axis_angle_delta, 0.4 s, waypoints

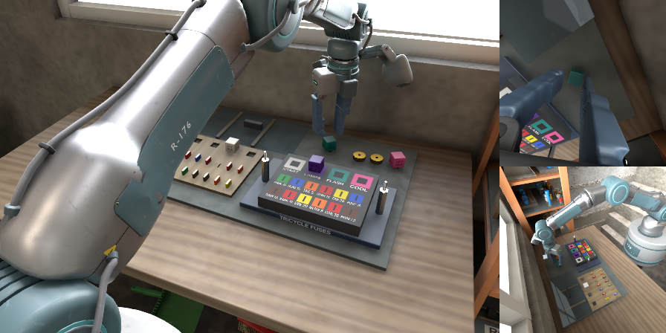R 761 -67 69, 0 0 -100, 68 -74 0, 32. Base. Camera -29 -254 559, 71 37 -60, 44 -90 -4

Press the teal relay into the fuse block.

position: -0.1 0.0 -3.1; rotation: 0.17 0.30 -0.94 1.4
base: 0.0 0.0 0.0
